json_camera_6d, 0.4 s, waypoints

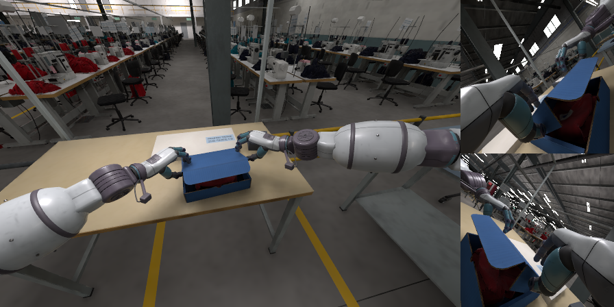R 61 -4 676, -48 43 76, -70 -71 -4, 40, tips 21 28 153, 30 87 155, 6 88 154. L -198 57 643, 30 32 90, -41 90 -18, 41, tips 21 -28 153, 30 -89 155, 6 -88 154. Base. Camera 575, 0 -77 -63
{"right": {"position": [0.061, -0.004, 0.676], "rotation": [-0.524, 0.554, -0.647, -0.703, -0.711, -0.040], "gripper": 0.040, "thumb": [0.021, 0.028, 0.153], "index": [0.030, 0.087, 0.155], "middle": [0.006, 0.088, 0.154]}, "left": {"position": [-0.198, 0.057, 0.643], "rotation": [0.862, 0.312, -0.400, -0.408, 0.895, -0.180], "gripper": 0.041, "thumb": [0.021, -0.028, 0.153], "index": [0.030, -0.089, 0.155], "middle": [0.006, -0.088, 0.154]}, "base": [0.000, 0.000, 0.000]}

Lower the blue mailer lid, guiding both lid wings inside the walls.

{"right": {"position": [0.057, -0.022, 0.633], "rotation": [-0.584, 0.527, -0.618, -0.652, -0.758, -0.030], "gripper": 0.040, "thumb": [0.021, 0.028, 0.153], "index": [0.030, 0.088, 0.155], "middle": [0.006, 0.088, 0.154]}, "left": {"position": [-0.198, 0.057, 0.644], "rotation": [0.862, 0.312, -0.400, -0.409, 0.894, -0.182], "gripper": 0.040, "thumb": [0.021, -0.028, 0.153], "index": [0.029, -0.088, 0.155], "middle": [0.006, -0.089, 0.154]}, "base": [0.000, 0.000, 0.000]}
